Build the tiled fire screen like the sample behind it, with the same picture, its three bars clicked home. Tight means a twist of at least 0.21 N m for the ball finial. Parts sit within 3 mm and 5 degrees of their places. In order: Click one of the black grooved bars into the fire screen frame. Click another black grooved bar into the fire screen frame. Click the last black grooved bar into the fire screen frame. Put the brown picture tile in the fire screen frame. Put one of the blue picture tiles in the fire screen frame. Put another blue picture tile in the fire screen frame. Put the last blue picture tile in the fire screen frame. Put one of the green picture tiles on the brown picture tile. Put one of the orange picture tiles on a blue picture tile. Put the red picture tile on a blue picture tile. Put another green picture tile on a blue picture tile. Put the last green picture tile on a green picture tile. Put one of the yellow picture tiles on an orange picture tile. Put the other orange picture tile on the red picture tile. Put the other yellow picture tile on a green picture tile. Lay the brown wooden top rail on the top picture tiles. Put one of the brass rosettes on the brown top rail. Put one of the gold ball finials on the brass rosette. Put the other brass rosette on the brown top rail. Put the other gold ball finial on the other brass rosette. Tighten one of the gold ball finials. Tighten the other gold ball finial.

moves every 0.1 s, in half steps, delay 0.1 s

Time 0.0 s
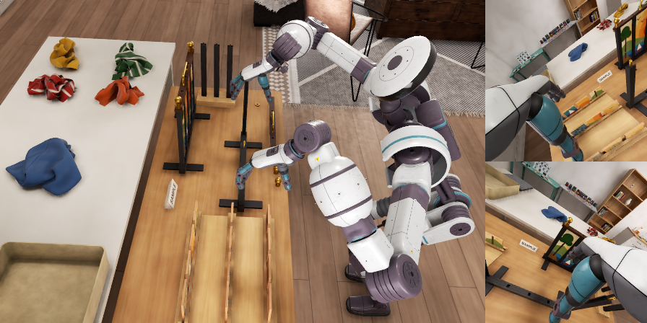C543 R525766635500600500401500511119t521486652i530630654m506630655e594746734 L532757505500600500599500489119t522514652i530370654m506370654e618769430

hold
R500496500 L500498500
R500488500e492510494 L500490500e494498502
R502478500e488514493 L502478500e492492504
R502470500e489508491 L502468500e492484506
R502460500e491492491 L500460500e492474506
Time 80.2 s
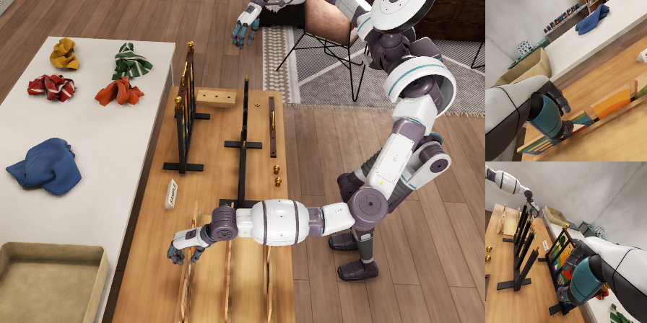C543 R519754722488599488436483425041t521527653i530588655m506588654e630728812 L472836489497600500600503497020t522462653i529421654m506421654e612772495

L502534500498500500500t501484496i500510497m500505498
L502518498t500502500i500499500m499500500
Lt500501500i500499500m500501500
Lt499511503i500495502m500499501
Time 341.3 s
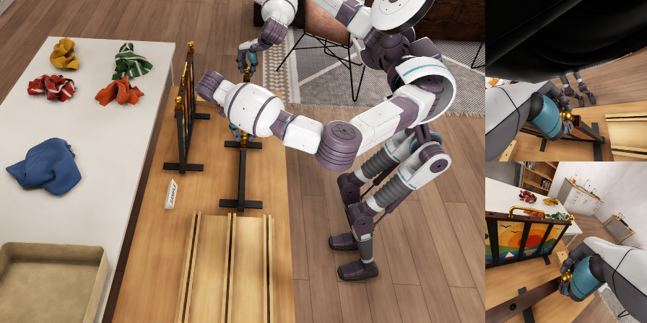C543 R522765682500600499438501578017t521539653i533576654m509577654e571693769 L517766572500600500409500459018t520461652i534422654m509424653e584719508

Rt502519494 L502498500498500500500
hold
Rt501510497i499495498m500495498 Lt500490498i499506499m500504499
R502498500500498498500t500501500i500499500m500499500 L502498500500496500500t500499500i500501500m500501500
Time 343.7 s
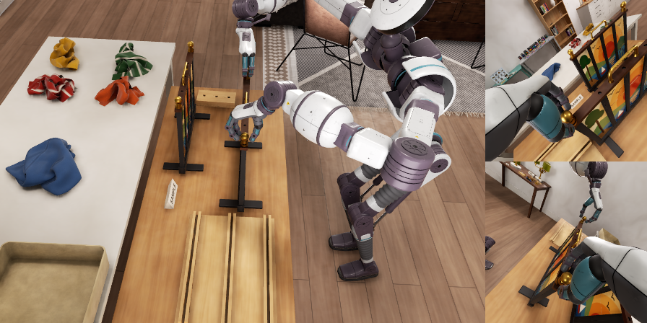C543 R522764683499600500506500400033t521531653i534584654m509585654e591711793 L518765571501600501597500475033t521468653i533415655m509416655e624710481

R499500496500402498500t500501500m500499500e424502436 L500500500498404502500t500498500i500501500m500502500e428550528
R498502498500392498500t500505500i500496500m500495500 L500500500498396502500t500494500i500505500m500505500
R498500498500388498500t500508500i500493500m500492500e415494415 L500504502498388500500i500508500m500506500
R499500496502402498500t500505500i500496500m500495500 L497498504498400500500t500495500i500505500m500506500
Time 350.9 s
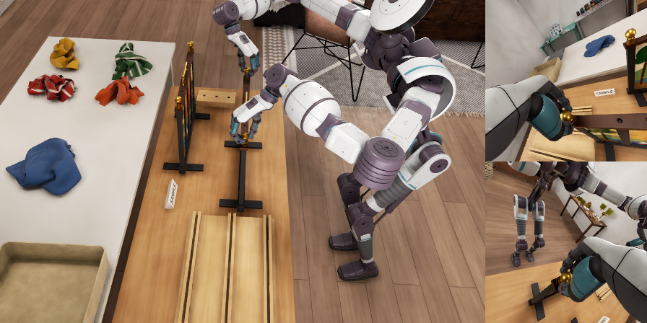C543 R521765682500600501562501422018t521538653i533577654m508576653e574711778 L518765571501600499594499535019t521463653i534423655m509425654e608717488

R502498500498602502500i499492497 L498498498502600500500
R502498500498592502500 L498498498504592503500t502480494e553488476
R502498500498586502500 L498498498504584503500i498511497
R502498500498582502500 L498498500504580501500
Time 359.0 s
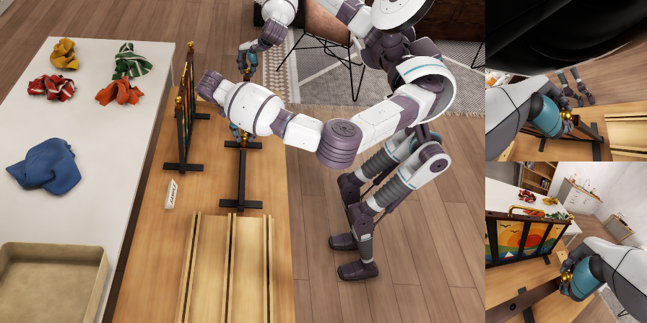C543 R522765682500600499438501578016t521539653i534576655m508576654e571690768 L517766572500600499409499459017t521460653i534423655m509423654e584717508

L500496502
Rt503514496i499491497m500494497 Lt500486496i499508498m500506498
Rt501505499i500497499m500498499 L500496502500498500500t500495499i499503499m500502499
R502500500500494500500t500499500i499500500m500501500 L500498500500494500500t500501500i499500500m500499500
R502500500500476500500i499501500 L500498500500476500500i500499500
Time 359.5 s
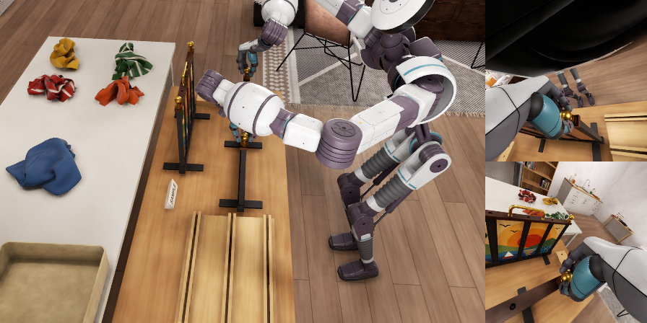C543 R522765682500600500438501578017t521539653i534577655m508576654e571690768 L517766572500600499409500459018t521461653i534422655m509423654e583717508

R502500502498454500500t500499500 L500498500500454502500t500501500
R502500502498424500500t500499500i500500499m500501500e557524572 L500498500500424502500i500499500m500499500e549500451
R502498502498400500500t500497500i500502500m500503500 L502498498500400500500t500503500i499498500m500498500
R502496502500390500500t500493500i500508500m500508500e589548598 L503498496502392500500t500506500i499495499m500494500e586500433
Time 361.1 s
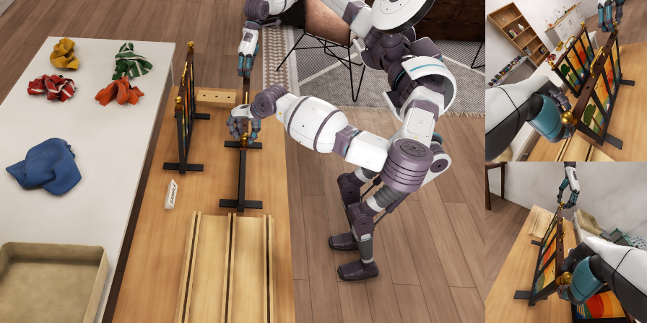C543 R522765682499600501467501406033t521531653i534585655m509585654e596710796 L517765571501600500581499441033t521468653i534415655m509415654e624711481

R498500498498420498500e444502460 L502502500500424502500e483518505
R498500500500414498500 L502500500498416502500e460542509
R496498497500406498500 L500498500498406502500
R496502497502396498500t500502500i500496500m500497500e417500425 L500504500498398500500t500497500i500504500m500502501e417552537
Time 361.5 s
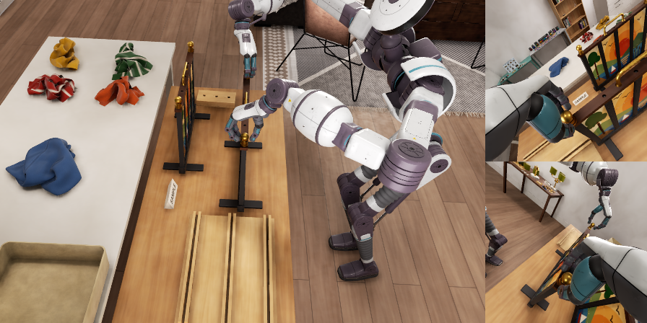C543 R522765682499600500522500402033t521531653i534585655m509585654e587711789 L518765571500600501600500491033t521468653i534415655m509415654e621713482

R496500497502388498500t500505500i500493500m500493500 L498500502498392500500t500493500i500506500m500506501
R498498498502394498500t500508501i500494500m500491500e423490418 L502504502498394500500t500495500i500506500m500509500
R501500496503414496500t500508501i500494500m500495500 L500500502496414499500t500501500i500506500m500506500
R500498498502446498500t500499500i500499500m499500500 L500498502496444499500t501499500i500501500m500501500e447472540
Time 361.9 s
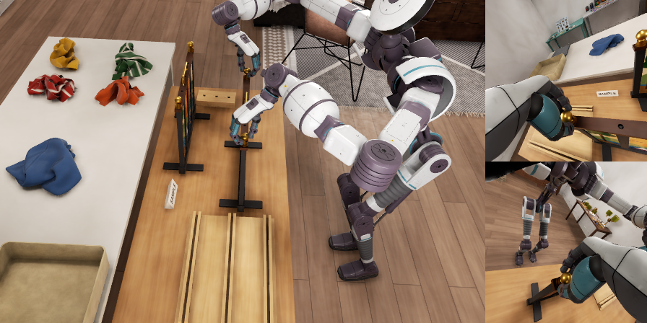C543 R521765682498600499581501442023t522535653i534579655m509579655e571711775 L518765571500600502581499558024t521465653i534420655m509421655e605719490

R502500500504476499500t500505497i499496498m499497498 Lt502490498i499503499m500502499
R502498500504504499500t500513495i499493497m500494497 L502496500496504499500t502482496i499506498m500506497e502478500
R502498500502530500500t501514496e515496519 L502498498496532499500i499507498e528490480
R502498500500560500500t501514496i499493498m500494498 L501498496498558500500
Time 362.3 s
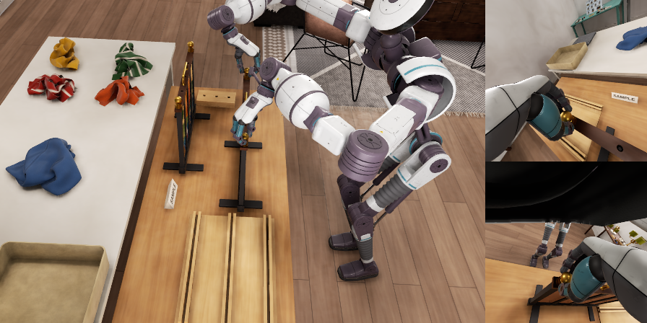C543 R521765682499600500592501461020t521537653i534577654m509577654e567711770 L517765572500600501566500575021t521464653i533423655m509423654e599716495

R504498501500590500500t502511497i499495499m499495498e560498567 L501498496500588500500t501483495i499508497m499506497e580512449
R504498501500606500500t502513497i499494499m499494498 L501498496500604500500t501481494m499507497
R502498500500604500500t503515496i499493498m500494498e578498576 L501498496502604500500t501480494i499508497m499508497e590502450
R502498500498598502500t503518494i498492497m500493497 L499498496502598500500e577484462
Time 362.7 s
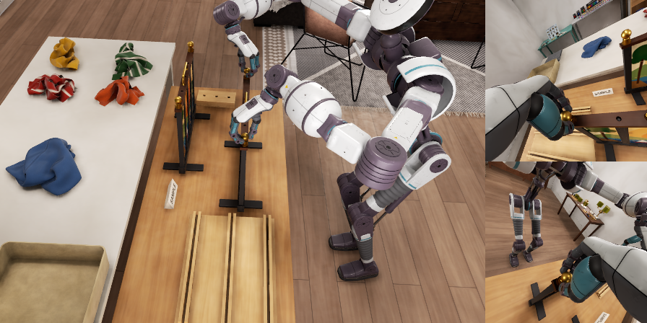C543 R521765682500600502559501420019t521537652i534576654m508576654e576711781 L518766572501600499595499531019t522463653i534423654m509424654e612717486

R502498500498592502500 L499498496502590502500i498509497
R502498500498588502500t503519495i498491498m500491497 L497498495502584502500
R502498500498584502500 L497498495504580501500e522514488
R502498500498580502500e555492536 L496498497502578500500
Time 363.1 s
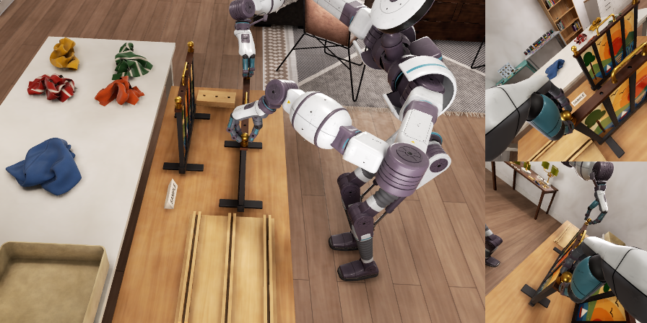C543 R521765682501600502499502400017t521538652i533576654m509576653e590710792 L518766571500600498595499470018t522462653i533423654m508424654e623716481

R502498500498578502500 L496498497502576500500
R502498498500576502500 L496498497502576500500
R502500498500576502500 L496498497502576500500
R502500498500576500500 L496498499500574500500t499482494i499510497
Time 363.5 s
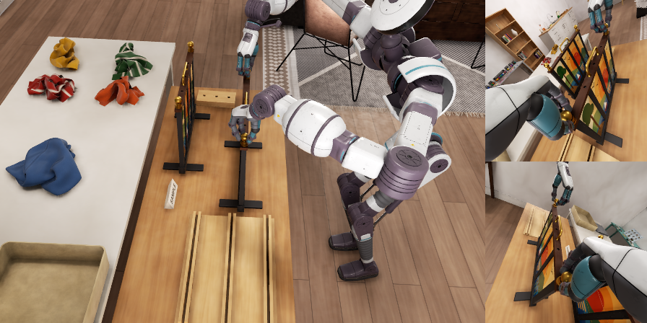C543 R522765682501600500448501415017t520539653i533576655m509576654e599708797 L517766571500600499567499426018t522462653i533422654m508424654e622718481

R502500498500576500500 L496498499500574500500e449510524
R502500498502578500500 L496498499500576498500
R502500498502580502500 L496498499500580498500
R502500498502584502500t504518494i498490496 L496498499500584498500e424510544
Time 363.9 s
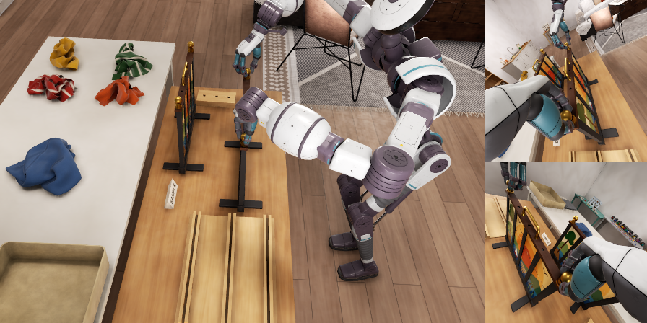C543 R522765682501600500412501452017t520539653i533576655m509576654e599705796 L517766571500600499522499403018t522462653i534423654m508424654e613721485

R502502498502592500500e440460447 L496500501498590500500
R502502498502600498500 L498498502498598500500e413496560
R503500496502606500500 L498498502498604500500t498483495e414486567
R503500496502614500500 L498500502498612498500e415484573
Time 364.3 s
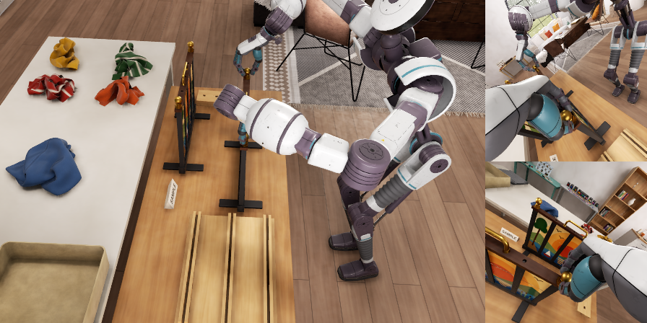C543 R522765682501600498401501512017t521539652i533577654m509576654e588699788 L517766571499600499463499407018t522461653i534422654m508424654e599723494

R502500498504602501500 L498498502498602500500
R502500498504580499500 L500498502496580497500e444486553
R502500498504550499500 L500498502496550499500e468480533
R502500498502524498500
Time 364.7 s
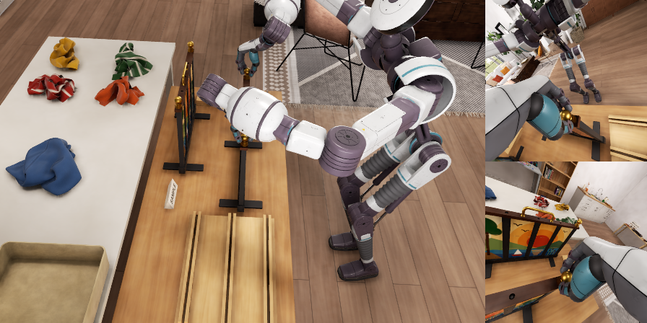C543 R522766682500600498430501571017t522539652i533577654m509576654e574691771 L517766571499600500413500450018t521461652i534423654m508423654e585721506

hold
Rt503515496
R502500500t503517495
Rt502512497i499492498m499493497 Lt500488497i499507498m500506497
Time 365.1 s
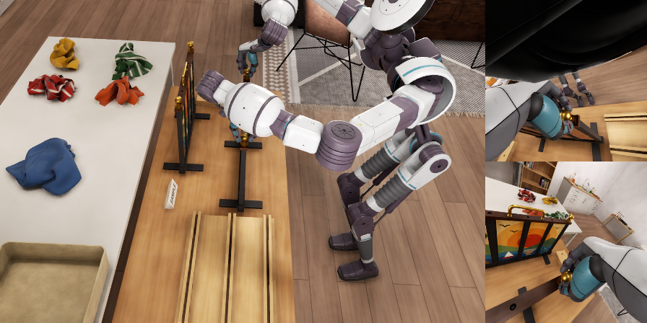C543 R522766682500600499438501579017t522539652i533577654m509576654e571691768 L517766571500600499409499459018t521461653i534423654m508423654e584719508

R502500500500498500500t500504499i500498499m500498499 L500498502500500500500t500497499i500502499m500502499e502490500
R502500500500492500500t499500500i500501500m500501500 L500498500500492500500t500501500i500499500m500499500e502482498
R502500500500474500500t500499500e517502521 L500498500500474500500e516476487
R502500500500450500500i499500500m500501500 L500498500500450500500t500501500i499499500
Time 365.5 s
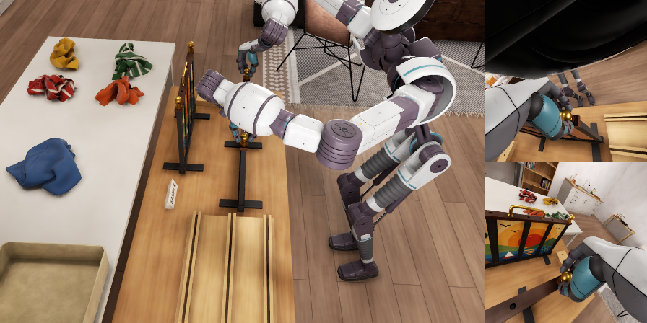C543 R522765682500600499436501577019t522538653i534578654m509577654e572691768 L517766571500600499410499457020t521462653i535421654m508422654e584717508

R500496502500420500500t500499500i500501500e559516573 L500496500502422500500t500501500m500499500
R502500502500398500500t500497500i500503500m500503500 L502500498502400500500t500503500i500498500m500497500
R502498502498390500500t500495500i500505500m500507500 L503498496502392502500t500506500i500496500m500494500
R502498502498392500500t499494500m500506500e586554590 L502498498502396502500t501504500i500495500
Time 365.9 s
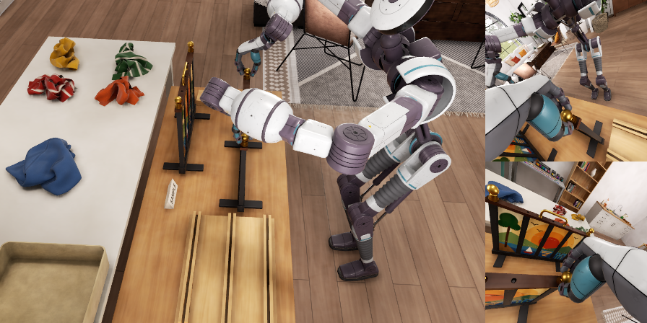C543 R522766682501600500407501538023t522536653i534580654m509579654e581694780 L516766571500600498440499420024t521464653i534419655m508421654e592716500

R499500504496402499500t500497501 L500498498504404503500i499497500m501497500
R497498504496410501500 L500498498504410501500i500499500e582492449
R498502502496414499500e548536541 L501502496504416501500
R498498502496418499500 L502500498502420502500i500501500
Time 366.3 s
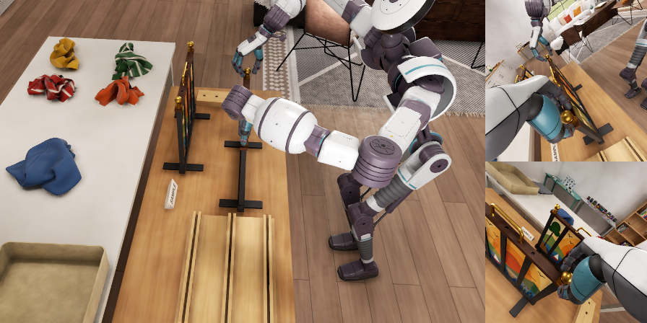C543 R523765682501600501405501470033t522532653i533584655m509585654e596704794 L517766571501600498503498400032t521468653i534415655m509416654e608716488

R498498502496422499500 L502498500502424502500
R498500502496424499500e505514505 L502500500502424502500
R496500499498424500500t500499500 L500502500502424502500
R496500499498424500500 L502500500502426502500e539478486
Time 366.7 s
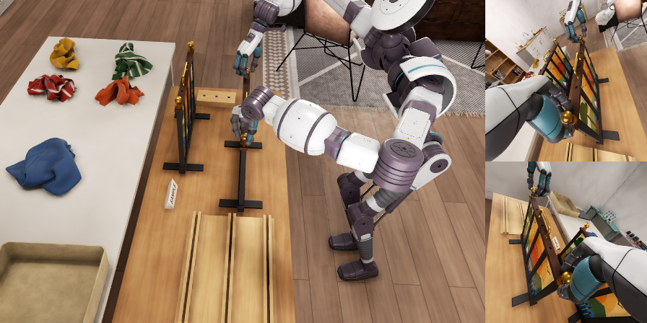C543 R522765682500600501434501425032t522532654i533584655m509585654e600708798 L517766571501600499554499416032t521468653i534416655m509416654e620713483

R498500500498422498500 L502500500502426502500
R498500500498422498500 L502500500500424502500
R498500500500422498500e449504467 L502500500498424502500e498498502
R498502498500420498500 L502500500498422502500e481522503
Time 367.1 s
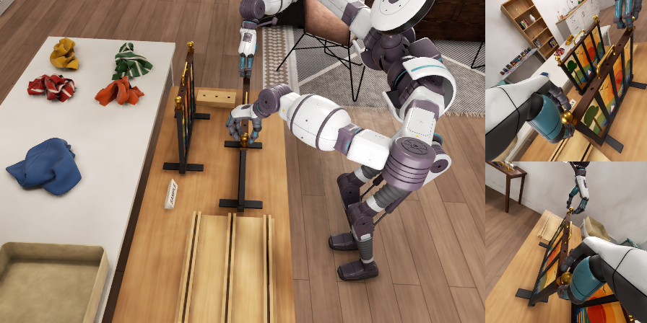C543 R522765682499600500482500402033t522531653i533584655m509585654e594711795 L517765571501600500589499453032t521468653i534416655m509416654e625709481

R498500498500414498500 L500500500500416502500e458542511
R498502498501404496500 L500502500500406502500
R496500497503394496500t500504500i500497500m500496500e415498425 L500500502498398500500t500498500i500503500m500503500e414538538
R498500498502388498500t500506500i500493500m500493500 L500500502498390500500t500495500i500507500m500507500
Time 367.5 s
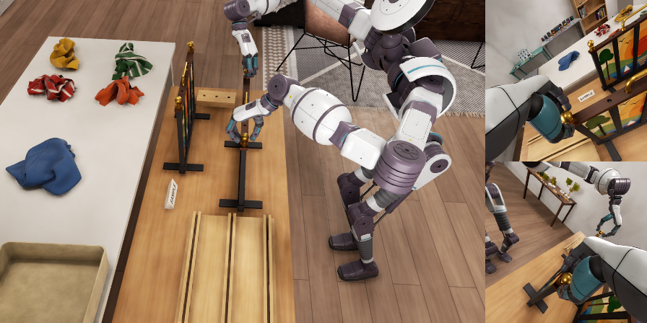C543 R522765682498600500540501408033t522531653i533584655m509585654e583711786 L518765571500600501600500509032t521468653i534416655m509416654e618714483

R499498496502396498500m500495500e425492418 L500502502498398500500t500491501i500505500m500505500e401506560
R499500496503418496500t500505500i500495500m500495500 L500498502496418501500t500495501i500505500m500505500
R500498498502448498500t500501500i501500500m500499500 L502496502496448499500t501500500i500501500m500501500
Rt501515496i499493498m499494498 Lt503486496i499507498m499506498
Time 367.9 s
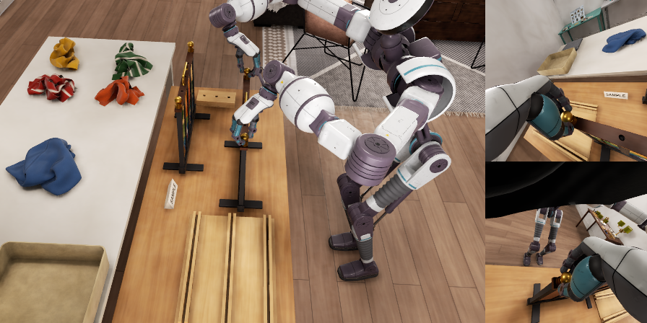C543 R521765682499600499589501454023t522536654i534579655m509579655e568711772 L518765571499600502572499569023t520465654i534421655m509422654e602716493

R502500500502506498500t502528490i498487495m499488494 L500500500496506499500t504472490i498514495m499512494
R502500500502534498500t502525491i498488496m499490495e517494519 L500500500498532500500t504471489i498514495m499513494e525498482
R504498501502562500500t502524491 L500498498500560500500t504471489i498515495
R504498499502590500500t503527490i498487496m500489495e560498567 L501498496500586500500t505466487i497516494m499514494e580506449
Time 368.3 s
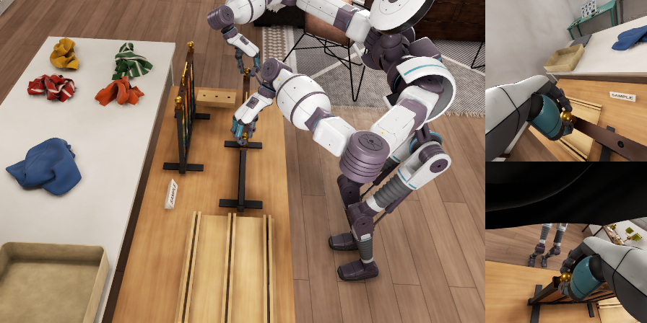C543 R521765682500600500589500455017t522539653i534576654m508576653e568711771 L518766572500600500571500570018t520463653i534423654m508424653e600716494

R504498501500608500500t504532488i497485495m500487495 L499498496500600500500t505465486i497517494m500515494
R504498501498612500500t504534486i497484494m499486494e586502581 L499498496500604500500t505463485i496519493m500516493
R504498501498608502500i497485494m499486494 L499498496502602500500t504465486i497518494m500515494e573510464
R502498500498602502500t505532487 L498498498502594500500t504467487
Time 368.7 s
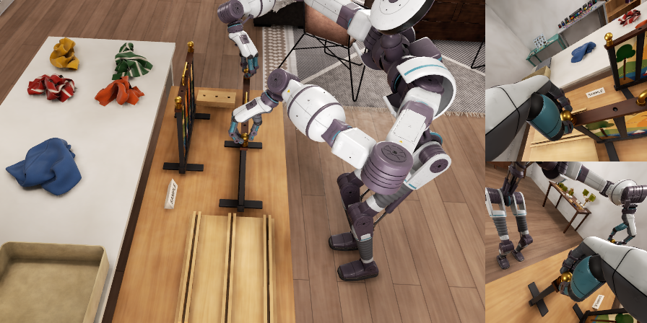C543 R521766682500600502542502409016t521539652i533576654m509576653e581711785 L518766571501600499599499515017t521462653i534424654m509425653e615719484

R502498498498596502500i498485495m500487495 L498498498504588501500t504468488i497517494m499514494
R502498498498588502500t504530488i498485495 L498498498504582501500t503470489i497516495m499513494e522510490
R502498498498582502500t504529489e548488528 L496498497502576500500t503472490i497515495m499512495
R502498498498578502500i498486495m499488495 L496498497502572500500t503473491i497514495
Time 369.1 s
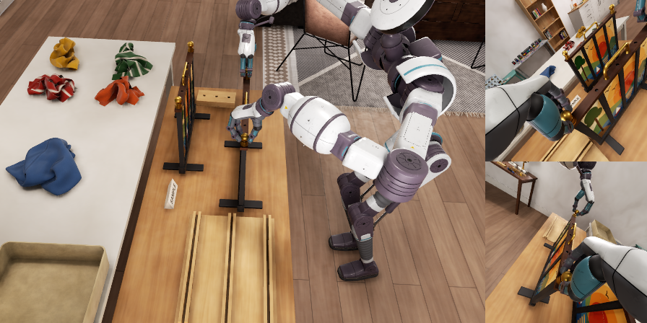C543 R522766682501600501477501403016t522540652i534576654m509576653e594710795 L517766571501600499589499455018t521462653i534424654m509425654e623720480

R502498498500578500500t503528490 L498498498502572500500t502474491m499511495
R502498498500576500500t503527490i497487495 L498498498502570500500t501475491
R502498498500576500500t504526490m500489495 L498498500500570500500t501475492m500510496e458510519
R502498498500578502500t505525491e486502489 L496498499500572500500t501474491i497516495m500511495
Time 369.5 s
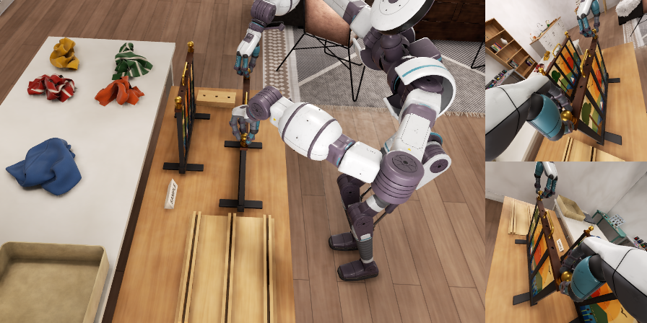C543 R522766682501600500431501427016t520540652i534576654m508576653e600708798 L517766571500600500558500418018t522462653i534423654m508425654e620723481

R500498498502582502500t505526490i498486495m500488495e466522484 L496498499500576498500t501473491m500512495
R500498498502584500500t506528490i498485495m500487495e448534473 L498498500498578498500
R500498498500576500500t506528489m500486494e446524469 L498498500498572500500
R500498498502560500500i497485495 L500500500498558500500t498474490m500511495
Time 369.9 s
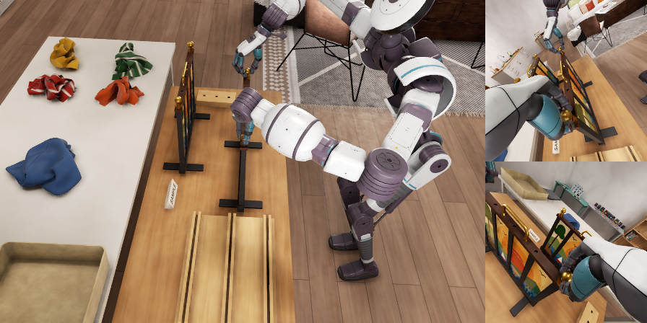C543 R522766682501600500404501474016t520540652i534576654m509577654e595711795 L517766571500600500511500401018t523462653i534422655m508425654e610725487

R500498498502538500500 L500498500500538500500
R500498498502522500500t507528490m499487494 L500498500498522498500t496475491m500510496
R502498500502514500500 L500498500498514498500
R502498500502512500500 L500498500498512500500t495476491
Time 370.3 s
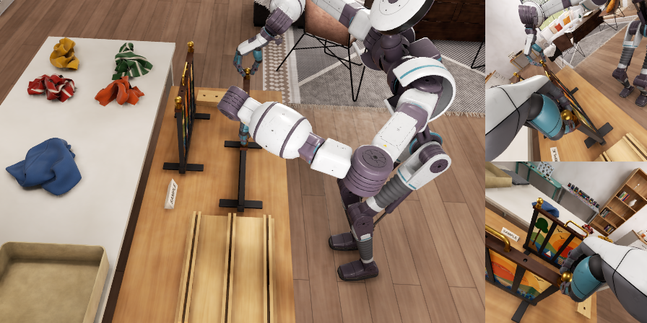C543 R522766682501600499400501503015t518540652i534575654m509577654e588711791 L517766571500600500482500402017t525461653i534422655m509425654e603727491

R500498500500510500500t509526490i497487495 L500498500500512500500
R500498500500512500500 L500498498500512500500t494476492m500509496
R500498500500512500500t510525491m499487495 L500498500500512500500
R500498500502512498500 L500498500498512500500
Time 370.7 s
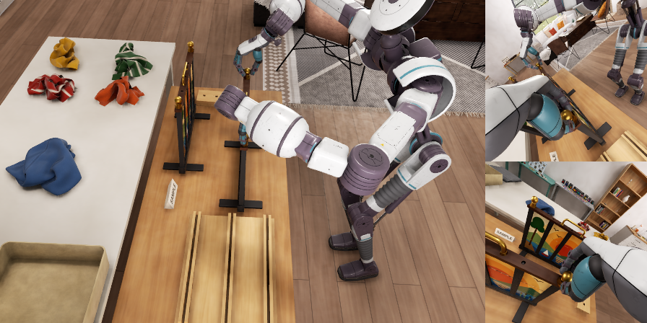C543 R522766682500600499401500510015t518541652i535576654m509577654e586711789 L517766571500600500475500403017t524461653i534422655m509425654e601727492

R500498500500512498500t510526491 L500498498498512500500t493477492
R500498500500512500500 L500498498498512500500
R502498500500512500500 L502498498500512500500t492477492i498516495e491494507
R502498500502512500500t511526490 L502498498500512500500t492478492
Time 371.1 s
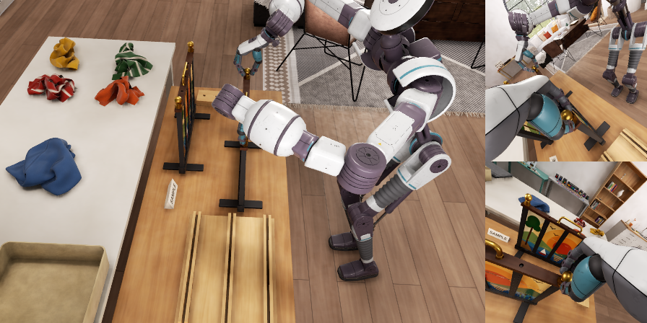C543 R522766682501600499401501517015t518541652i535575654m509577654e585710788 L517766571500600499469499405018t524462653i533422655m509426654e599727494

R500498502502512500500 L502498498500512500500m500508497
R500498502500512500500 L502498498498512500500
R500498502500512500500 L502498498498512500500
R500498502500510498500t512527490i496486495m499487494 L502498498498512500500
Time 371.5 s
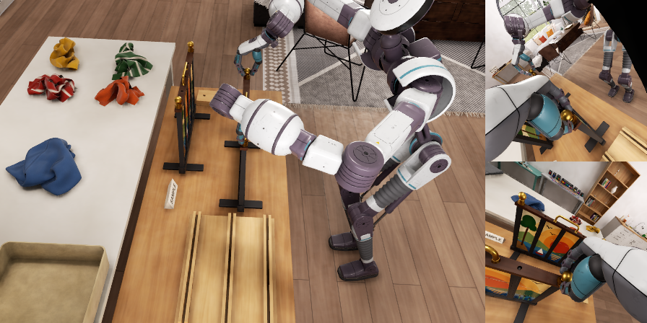C543 R522766682500600499403500524015t519541652i535575654m509577654e583710786 L516766571500600500462500407017t521461653i534422655m509426653e598727495

R500498500502508498500
hold
Lt494479493m500506498
R502498502500502500500
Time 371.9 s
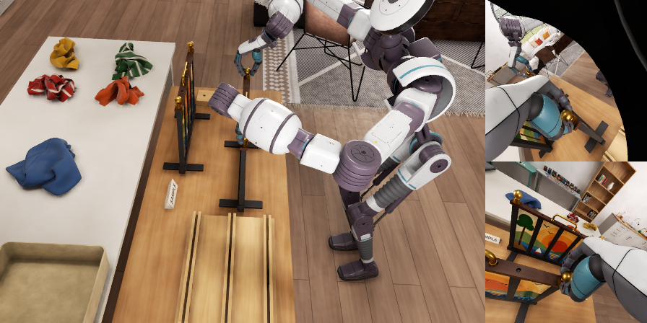C543 R522766682501600500404501528015t519540652i534576654m508577653e581710785 L516766572500600499459499409016t521461653i534422655m509427653e596727496

hold
R502498502500504500500t513528490i497485495m500487494
R502498502500508500500 Lt494481493i498515495m500506498
R502498502500512500500 Lm500505498
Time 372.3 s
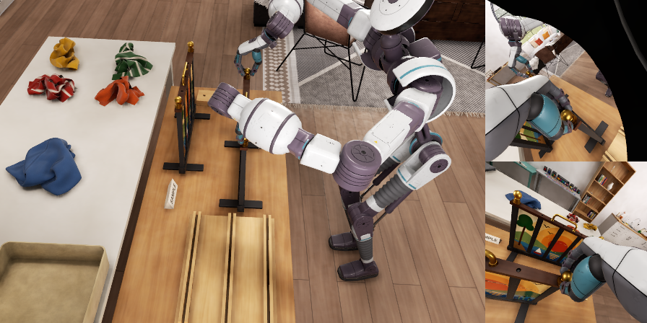C543 R522766682500600499404501528015t520540652i534576654m509577653e582710785 L516766571500600499459499409017t520461653i534422655m509427653e596727496

R502498502500512500500 Lt497482494
R502498502500512498500t511527490 Lt500483495
R502498500500512498500 Lt501484495
R502498500502514500500t511526491i496486495m499488495
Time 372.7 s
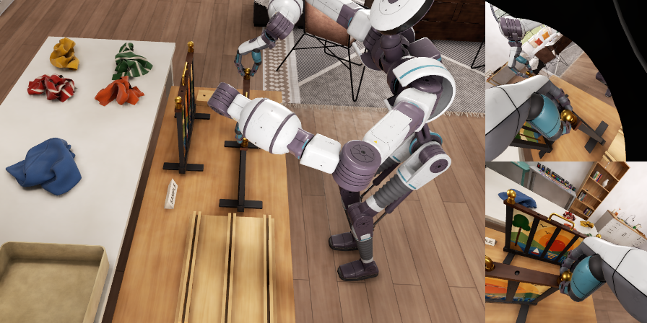C543 R522766682500600499406501534015t521541652i534575654m509577653e580709784 L516766572500600499458499409015t516460652i534422655m509427653e596727496

R502496502502514500500
R502496502500514498500
R502496502500512498500
R502496502500512500500t511525491i497487495e493488491 Lt502484495m500504498
